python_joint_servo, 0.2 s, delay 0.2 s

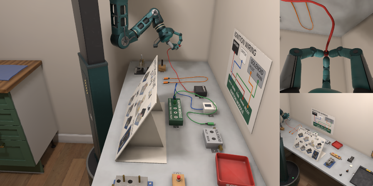R joints -15 -10 129 -43 -109 -35, 417 -34 1042, 72 -16 -68, 52 76 38, 12, tips 0 -16 136, 13 8 136, -11 6 136. Torso joints 837. Base. Camera -359 -1169 1490, 35 79 -50, 91 -42 -3
arm.servo_j([-0.261, -0.180, 2.246, -0.752, -1.897, -0.618])
arm.gripper.move(0.012)
arm.move_thumb(0.000, -0.016, 0.136)
arm.move_index(0.013, 0.008, 0.136)
arm.move_middle(-0.011, 0.006, 0.136)
torso.move(0.837)
base.move(0.000, 0.000, 0.000)

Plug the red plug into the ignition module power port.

arm.servo_j([-0.252, -0.185, 2.253, -0.749, -1.892, -0.624])
arm.gripper.move(0.000)
arm.move_thumb(0.000, -0.011, 0.133)
arm.move_index(0.008, 0.003, 0.132)
arm.move_middle(-0.010, 0.006, 0.137)
base.move(0.038, -0.004, -0.190)
